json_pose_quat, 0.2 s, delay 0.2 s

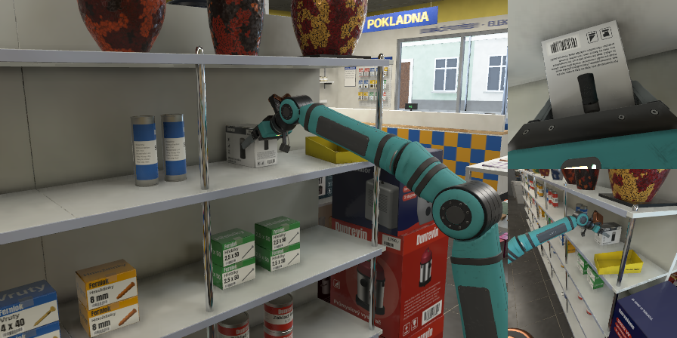R 672 -549 1308, 60 -60 -53, 71 71 0, 99. Camera 517 920 1510, 11 -97 -19, -99 -11 -2
{"arm": {"position": [0.672, -0.549, 1.308], "rotation": [0.447, 0.336, 0.808, -0.185], "gripper": 0.099}}

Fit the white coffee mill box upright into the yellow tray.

{"arm": {"position": [0.652, -0.558, 1.326], "rotation": [0.444, 0.343, 0.806, -0.188], "gripper": 0.089}}
